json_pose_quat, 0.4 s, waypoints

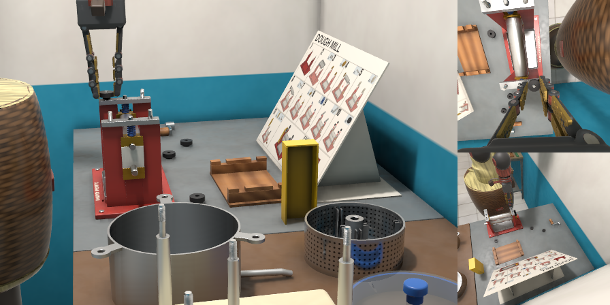R 325 65 201, 0 1 -100, -99 16 0, 27. Camera 126 -1412 523, 28 91 -30, 95 -30 -1
{"arm": {"position": [0.325, 0.065, 0.201], "rotation": [0.004, -0.646, 0.763, 0.003], "gripper": 0.027}}

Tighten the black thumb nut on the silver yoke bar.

{"arm": {"position": [0.325, 0.065, 0.202], "rotation": [0.004, -0.245, 0.970, 0.005], "gripper": 0.020}}
